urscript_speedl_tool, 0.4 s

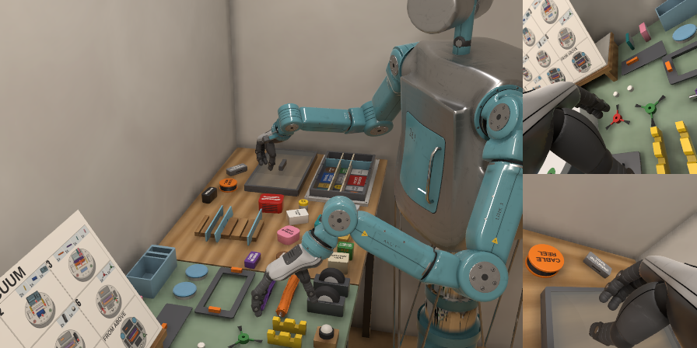R -7 806 1777, -4 100 5, -50 -6 86, 28, tips 15 26 124, 24 68 126, 6 68 125. L 26 762 992, 0 100 0, 98 0 21, 96, tips 15 12 123, 21 -106 124, 4 -106 125. Base. Camera 1668, -1 43 90, 100 3 0

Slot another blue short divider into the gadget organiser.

speedl(in_tool([0.193, -0.124, -0.004, 0.01, 0.02, -0.58]), a=5) # right
rq_move(179) # right
set_thumb([0.000, 0.000, 0.000]) # right
set_index([0.000, 0.000, 0.000]) # right
set_middle([0.000, 0.000, 0.000]) # right
speedl(in_tool([0.000, 0.000, 0.000, 0.00, 0.00, 0.00]), a=5) # left
rq_move(0) # left
set_thumb([0.000, 0.000, 0.000]) # left
set_index([0.000, 0.000, 0.000]) # left
set_middle([0.000, 0.000, 0.000]) # left
set_base([0.000, 0.000, 0.000])
